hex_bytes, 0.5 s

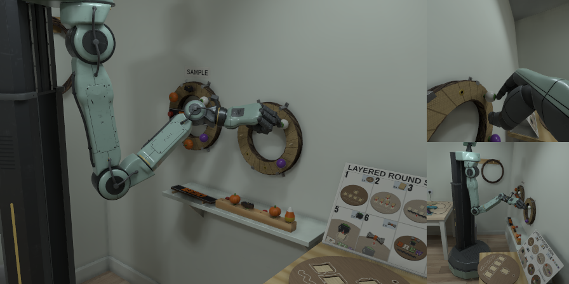R 198 249 1342, 76 54 37, 64 -50 -58, 21, tips 20 28 148, 20 83 149, 8 53 89, -14 49 79. Camera 566, 0 22 98, 100 -1 0

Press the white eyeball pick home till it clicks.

7897EE7278038027FECCE8008008007FA81080C800800800800800800
